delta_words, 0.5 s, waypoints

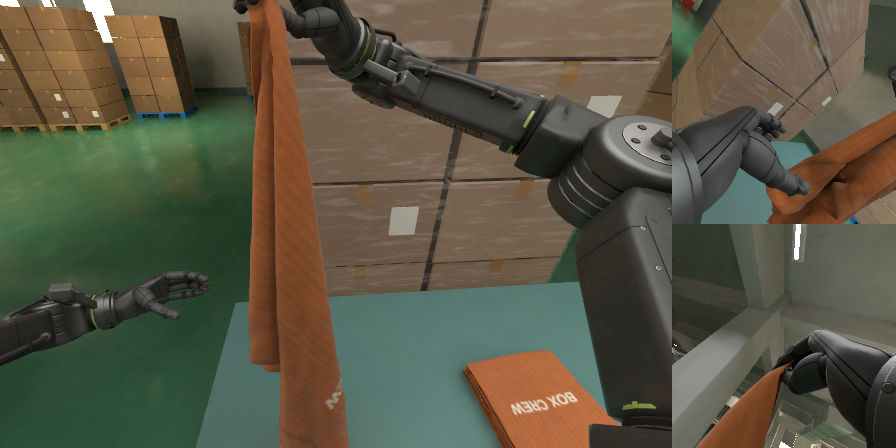R -69 -26 313, -74 17 -65, -12 -99 -11, 0, tips 9 44 100, 19 46 105, 4 51 107, -10 41 103, -23 42 92. L -260 383 368, 98 7 -21, -21 0 -98, 70, tips 12 2 105, 17 -80 105, 3 -81 105, -10 -81 102, -23 -82 89. Base. Head -20 32. Camera 830, 0 53 85, 100 0 0

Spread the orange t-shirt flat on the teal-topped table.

R up 1 near 1t508523485i496480490m501486493l500500500 L right 37 down 6 near 50 ccw 10 tipright 3 close 4t500498500i500502500m500502500r500501500l500503501 E500501
